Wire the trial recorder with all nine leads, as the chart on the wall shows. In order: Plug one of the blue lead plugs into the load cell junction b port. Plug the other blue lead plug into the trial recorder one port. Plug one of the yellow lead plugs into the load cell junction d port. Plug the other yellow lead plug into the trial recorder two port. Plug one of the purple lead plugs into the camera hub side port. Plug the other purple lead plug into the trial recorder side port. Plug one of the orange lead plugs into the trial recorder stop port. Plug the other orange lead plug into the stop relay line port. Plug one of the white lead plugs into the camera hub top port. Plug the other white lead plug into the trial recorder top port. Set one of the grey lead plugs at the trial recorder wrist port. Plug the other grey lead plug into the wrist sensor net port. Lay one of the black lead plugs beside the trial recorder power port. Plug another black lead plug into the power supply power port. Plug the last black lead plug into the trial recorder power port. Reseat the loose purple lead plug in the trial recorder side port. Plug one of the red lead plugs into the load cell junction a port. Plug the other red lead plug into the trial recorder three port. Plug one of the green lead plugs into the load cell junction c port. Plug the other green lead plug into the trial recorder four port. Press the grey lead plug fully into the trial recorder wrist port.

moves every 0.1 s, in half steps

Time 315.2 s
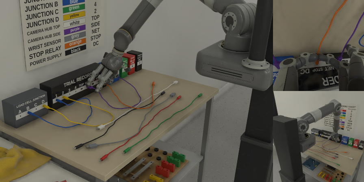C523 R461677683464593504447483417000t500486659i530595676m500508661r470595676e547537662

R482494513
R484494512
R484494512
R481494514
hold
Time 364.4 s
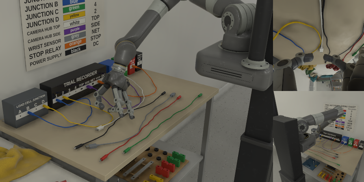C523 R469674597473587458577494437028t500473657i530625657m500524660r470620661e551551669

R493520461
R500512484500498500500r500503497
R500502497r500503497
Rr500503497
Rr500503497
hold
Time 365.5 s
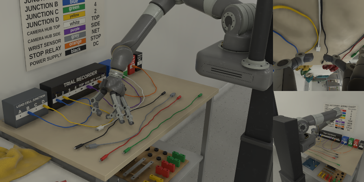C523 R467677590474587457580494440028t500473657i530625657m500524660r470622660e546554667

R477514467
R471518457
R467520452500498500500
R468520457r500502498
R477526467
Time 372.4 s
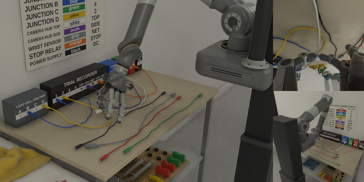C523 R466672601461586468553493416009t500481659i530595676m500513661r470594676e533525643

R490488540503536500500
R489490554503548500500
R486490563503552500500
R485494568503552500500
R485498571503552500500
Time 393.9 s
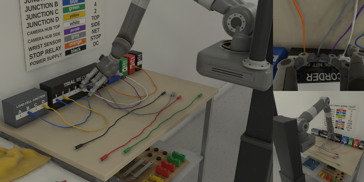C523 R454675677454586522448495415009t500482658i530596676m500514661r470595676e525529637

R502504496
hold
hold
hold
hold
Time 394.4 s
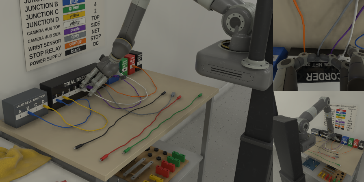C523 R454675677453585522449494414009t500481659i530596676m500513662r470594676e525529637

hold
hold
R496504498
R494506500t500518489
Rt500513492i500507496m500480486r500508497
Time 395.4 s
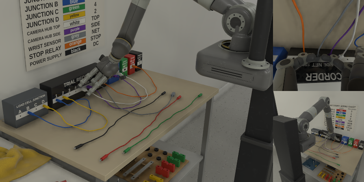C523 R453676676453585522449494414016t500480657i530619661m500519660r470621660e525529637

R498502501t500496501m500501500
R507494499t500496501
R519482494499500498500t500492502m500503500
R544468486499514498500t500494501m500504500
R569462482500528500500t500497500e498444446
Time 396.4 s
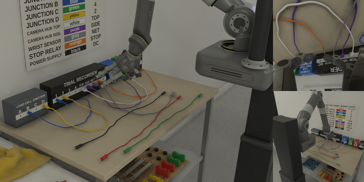C523 R485667673468586540415493448028t500473658i530624657m500524660r470625657e523514616

R605500499500552497500
R605506499500552497500
R604508498500552497500
R605510499500554497500
R605512499500554497500
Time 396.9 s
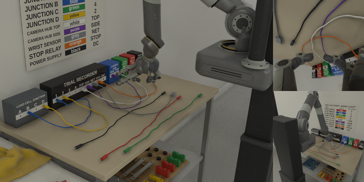C523 R514668673491587549400493494028t500473658i530624657m500524660r470625657e519515606

R605516499500552497500
R603518500500552497500e483524499
R596522501500552497500
R588526501499546498500
R561526500500530500500
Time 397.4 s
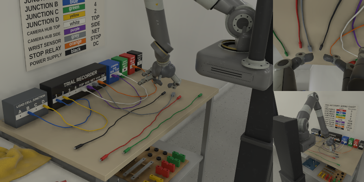C523 R541673673515587547409494541028t500473658i530624657m500524660r470625657e516521608

R534524500502514499500
R513514500
R503504497499502498500
hold
hold
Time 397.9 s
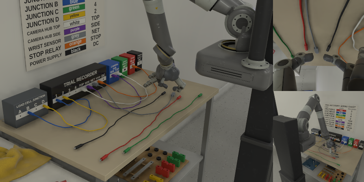C523 R546677673519587546412495547028t500473658i530624657m500524660r470625657e514524610

hold
hold
hold
hold
R505504512500494500500
R512510524501488502500
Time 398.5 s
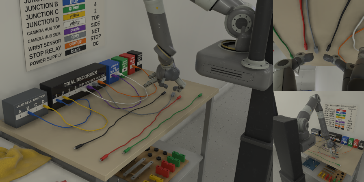C523 R546677674518587547411495544028t500473658i530624657m500524660r470625657e515524612

R521520540501480502500
R528526550501474502500
R524532546501476502500
R516534531500484503500
R506530516498492501500
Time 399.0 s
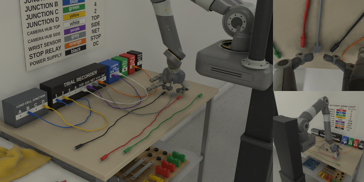C523 R551684684509586550404494528028t500473658i530624657m500524660r470625657e522530633

R503522503500496500500
R498512489
R492504475
R488502465
R489502462
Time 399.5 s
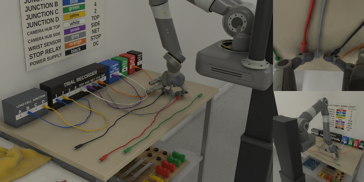C523 R550687681508586550404494527027t500474658i530625657m500524660r470625657e521533633

R488502465
R489502469e489500481
R494502481
R499504493
Rt500499500
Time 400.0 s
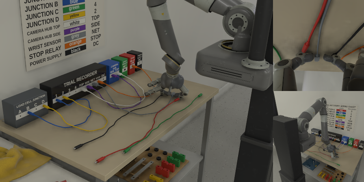C523 R549687675508586550404494527027t500474657i530625656m500524660r470625657e518532629

Rt500499501i500499501
Rt500498501
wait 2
R499502496i500498501
R498502494t500503501i500499501m500496500
Rt500504501m500495500
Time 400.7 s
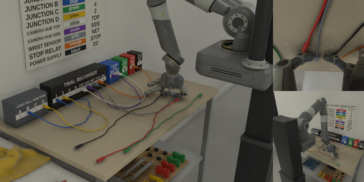C523 R548687675508586550404493527028t500473657i530625657m500524660r470625657e518532628

Rt500505500
R499504498t500504500m500495500
Rt500503500m500495500
Rm500495500
Rt500503500i500499500m500495500
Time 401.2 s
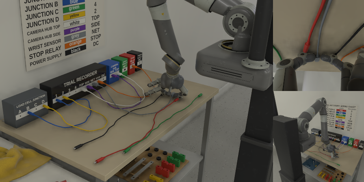C523 R548687674508586550404493527014t500479657i530625656m500516660r470625657e518532628

Rt500503500m500495500
Rt500504500m500495500
Rt500499501m500499500
Rt500503499i500499502m500494497r500498501
Rt500507497i500496504m500488493r500495505
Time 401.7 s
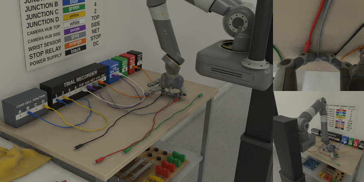C523 R548687674508586550404494527009t500480658i530625656m500513661r470624658e518532628

R499502498t500509496i500493506m500485491r500491507
R499498498i500490508m500484491r500491507
R503496500t500510495i500488510r500492506
R506494500i500489509r500492505
R504492499i500490507m500484491r500492505
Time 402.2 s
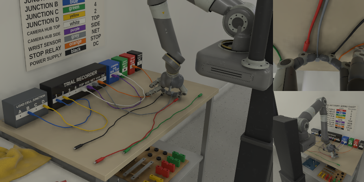C523 R548686674506586550404492526009t500480658i530617663m500513661r470612667e519531629

R503484500r500492505
R503478500i500494504r500492505
R502476499t500509495i500493505m500486492r500493504
R500478500t500507497i500492505m500490495
Rt500506497i500496502m500492496
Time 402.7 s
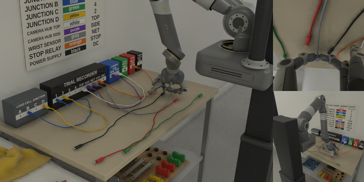C523 R548680674508586550404493526009t500480659i530605672m500512661r470600674e520526625

R500496500i500501499r500498501
Ri500500499r500498501
Ri500497501
hold
Ri500494503r500499500
hold
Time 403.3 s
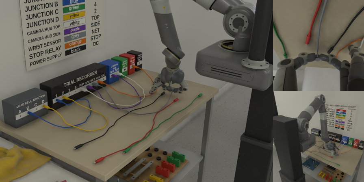C523 R548680674508586550404494527009t500480659i530600674m500513661r470598675e520525625

Ri500495502r500499500
R500498500i500496501r500497501
R498488504500498500500
R494476511500492500500
R481470524500476500500
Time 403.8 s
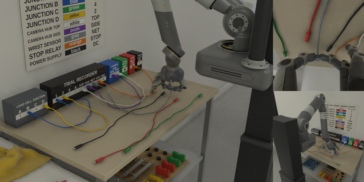C523 R547677675507586550403494524009t500480659i530594676m500513661r470595676e521522625

R470468539500460500500i500501500m500491495
R461472552500452500500t500507496m500489494
R454478561500448500500t500508496m500488493
R450486564500448500500t500509495m500486492
R445490568501448502500t500510495m500485492
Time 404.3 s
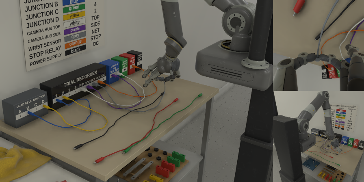C523 R536671689486586548402495480009t500480659i530595676m500513661r470594676e533515634

R442494571501448502500t500511494m500484490
R441498572500448500500
R441502572500448500500
R438504572500452503500
R443506565500460503500
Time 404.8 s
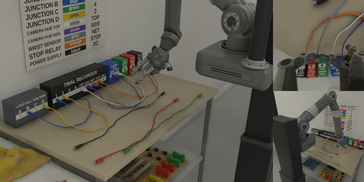C523 R520671706467586538420496440009t500481659i530595676m500513661r470594676e547518651

R450508559498466501500e572528565
R452510552498470501500e573532563
R457508548500478503500e566536554
R460512540500484503500e571542555
R460514537500488500500e591552559
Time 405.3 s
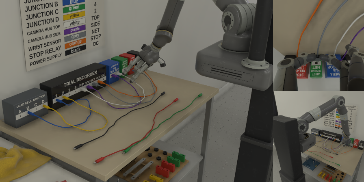C523 R507673721457586527440496420009t500481659i530595676m500513661r470594676e565527667

R463512537e594564556
R469510535
R474508525500500503500
R482506516
Rt500509495i500499500m500486492
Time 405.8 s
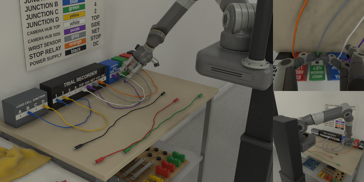C523 R498677729456586526443496418009t500481659i530595676m500513661r470594676e583542678

R497502500t500506497i500499501m500490495r500499500
Rt500505497m500491495
hold
Rr500501500
hold
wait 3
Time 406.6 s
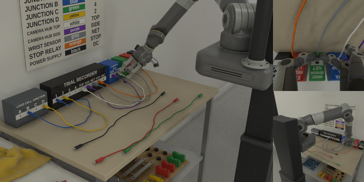C523 R498677729456586526443495418009t500481659i530594677m500513661r470594676e583542678

R491496505
R487494509
R489498509
R494500505i500500499
R497500503
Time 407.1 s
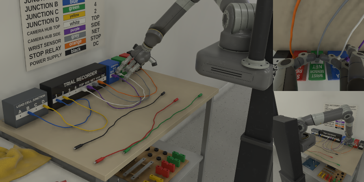C523 R495676731456586526443495418009t500480659i530594677m500513661r470594677e584545678

R494500502503500500500
R493500504
R491500505t500506497i500501500
R491500508500496500500t500507496m500489494
R489498509500492500500t500508496m500488493
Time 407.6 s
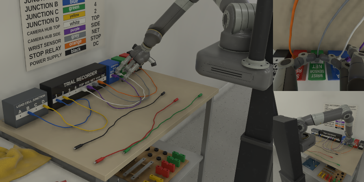C523 R494676732456586526444496417009t500480659i530595676m500513661r470594677e583546679

R491500505498494501500t500509495m500486492
Rm500485491
Rt500510494m500483490
R494498502
R493498504500498500500t500512493i500501500m500481488r500501499
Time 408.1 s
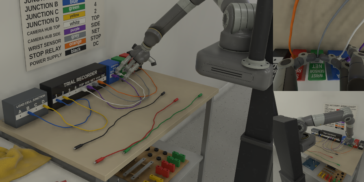C523 R494677732455586524446496416009t500481658i530595676m500513661r470594677e587549680

R491498505500496500500t500516491m500475483r500502499
R487496506501494502500t500517490m500474482r500501499
R485496507501494502500i500499500
R481496509
R479498510
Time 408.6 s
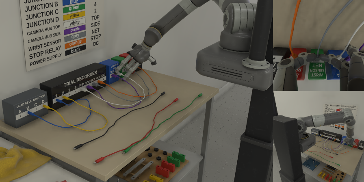C523 R493676733454586523449496414009t500481659i530595676m500513661r470595676e589552681

R481498509500498500500
R479496510
R476496512
hold
hold
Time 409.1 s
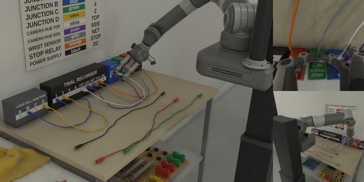C523 R493676733454586522449495414009t500481658i530595676m500513661r470595676e590553681

hold
R476496512
hold
R475496514
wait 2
R488498505
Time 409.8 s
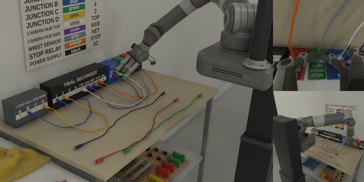C523 R493676733454586522450495414009t500481658i530595676m500514661r470595675e590554681

R497498497
R500500494
hold
hold
hold
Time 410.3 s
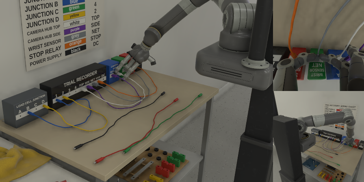C523 R493676733454586523450496414009t500481658i530595676m500513661r470595676e589552681

R499500496
hold
R499500496
hold
hold
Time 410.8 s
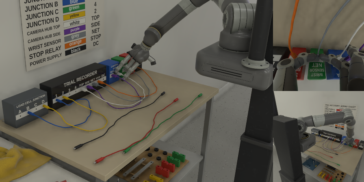C523 R493676733454586523450496414009t500481659i530595676m500513661r470595676e590552681

R496500498
R494500500t500513493m500479487
Rt500505498m500492496
Rt500499500m500501500
Rt500498500m500502500
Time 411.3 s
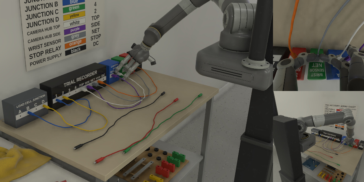C523 R493676733454586523450496414009t500481659i530595676m500513662r470595676e590552681

Rt500496500m500504500
Rt500495500m500505500
Rt500494499i500514493m500508499r500511494
Rt500498500i500520489m500505499r500517491
R499498498t500501500i500520488m500502499r500528482
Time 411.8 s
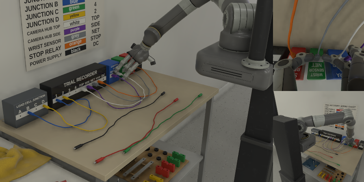C523 R492676733454586523450496414022t500475658i530606671m500521661r470603671e590552681

R508490493i500516489r500518488
R514478485i500515488r500511492
R513468460500492500500i500513488r500505496
R505466429499484498500i500510490
R494474410499478498500i500509491
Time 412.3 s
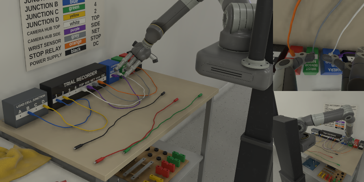C523 R494670724453586520455496411021t500477658i530623659m500521660r470623658e591543679

R485484400499474498500i500510490r500501499e506472492
R479492396497474497500i500505496
R476494399497474497500i500499501
R475496397499474498500i500495504
R474496396499476498500i500496504
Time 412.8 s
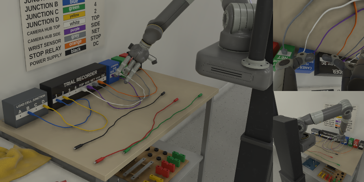C523 R489667697451587508477496403021t500477658i530627655m500521660r470624657e587534675

R475498397499476498500
R475500398499476498500e461482486
R475502398497478497500e456482483
R474500396497478497500e461490486
R474500396499478498500e475504495
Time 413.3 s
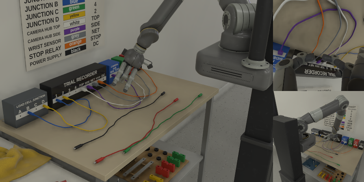C523 R482667668452588497499496400021t500477658i530625657m500521660r470624657e575527670

R473502399499478498500e476512500
R473504399499478498500
R473504399500478497500
R473504396500476497500
R473504399499478498500
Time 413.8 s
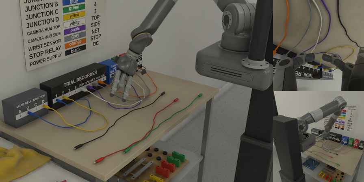C523 R475667640456589487520496402021t500477658i530625657m500521660r470624657e565529668

R473504399499478498500
R472504400502478499500
R472504400502478499500e442514476
R470504399499478498500e441512472
R470504401499478498500e439510466
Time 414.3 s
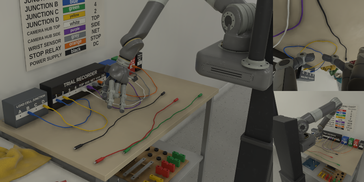C523 R468669615460589479538496408021t500477658i530625657m500521660r470624657e550532662

R472506400499476498500
R473508399502476499500
R472508400502478499500
R472508403502478499500
R472508403500478497500
